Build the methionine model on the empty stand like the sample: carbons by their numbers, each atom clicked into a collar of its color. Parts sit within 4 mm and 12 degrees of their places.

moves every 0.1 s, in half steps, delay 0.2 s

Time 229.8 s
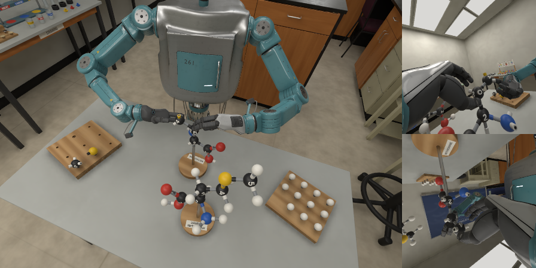C550 R486629379566452442575539553043t515518624i524576626m506576626e393628450 L511625366421559518559565547043t515482624i524425625m506424625e607632420

R500500500500500500500
R500500500
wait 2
R507492493 L489508502
R517486485 L478516504
R524484480 L472520505
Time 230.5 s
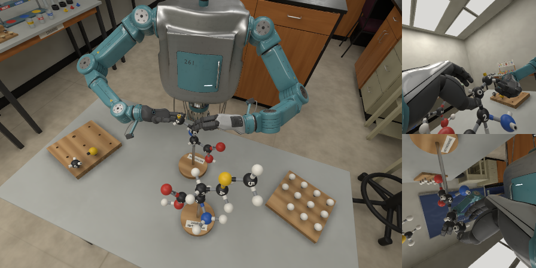C550 R487628378566452442575538554043t515518624i524576626m506576626e393627449 L511624366421559518559565547043t515482624i524425625m506424625e607632420

R523484482 L475518505
R514490487 L485512504
L494504501
hold
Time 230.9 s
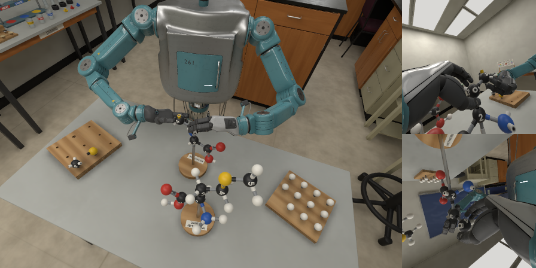C550 R491625375566452443575538554043t515518624i524576626m506576626e395627445 L506628367421559518559565547043t515482624i524425625m506424625e604634420

hold
R500500500 L500500500
Rt500503500i500496500m500497500 Lt500497500i500503500m500503500
Rt500505500i500494500m500494500 Lt500495500i500505500m500505500
Rt500505500i500493500 Lt500495500i500505500m500505500
Rt500505500i500493500m500494500 Lt500496500i500505500m500505500
